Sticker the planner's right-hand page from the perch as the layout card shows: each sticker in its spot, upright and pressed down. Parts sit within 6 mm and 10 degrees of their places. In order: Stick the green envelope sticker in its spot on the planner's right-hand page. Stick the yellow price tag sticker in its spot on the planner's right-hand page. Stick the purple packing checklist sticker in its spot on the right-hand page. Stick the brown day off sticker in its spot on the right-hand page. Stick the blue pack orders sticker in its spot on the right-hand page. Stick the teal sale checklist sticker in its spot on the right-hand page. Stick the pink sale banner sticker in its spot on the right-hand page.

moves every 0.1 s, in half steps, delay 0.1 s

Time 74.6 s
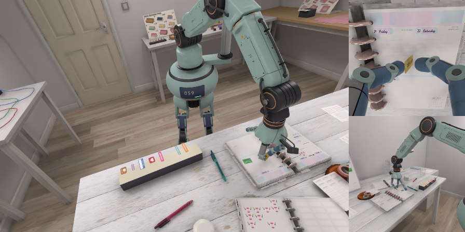C538 R567635349506600501403506525081t500488647i518510647m402556627e537517410

R498506500498498481500
R500506502496500483500
R500506500495500485500
R500508500495500485500
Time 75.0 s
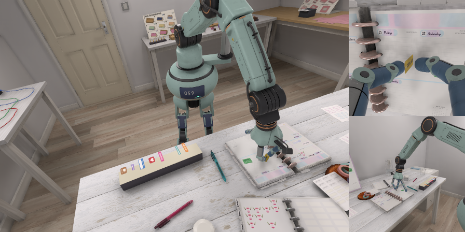C538 R567637349519598499405519524081t500488647i518510647m402556627e533515409

R500508500495500487500
R498512500495500493500
R498516500497500495500
R498518500
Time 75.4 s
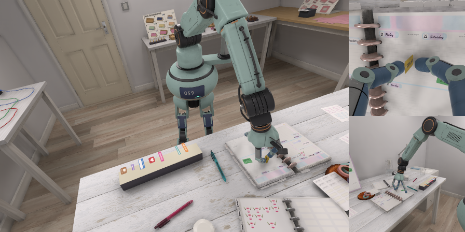C538 R567639349527596496407527523081t500488647i518510647m402556627e531515408

R498518500
R500514500499500504500
R500508500499500506500
R500502500499500506500
